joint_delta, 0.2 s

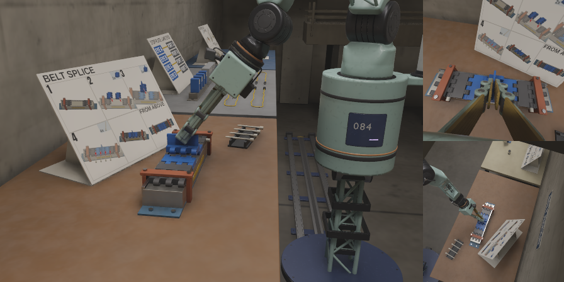R joints 33 41 125 76 -31 157, 550 -541 112, 0 -60 -80, -100 0 0, 5. Torso joints 221. Base. Camera 1524 -334 433, -94 -14 -32, -14 99 0

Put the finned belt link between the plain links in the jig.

R499505500493499508495
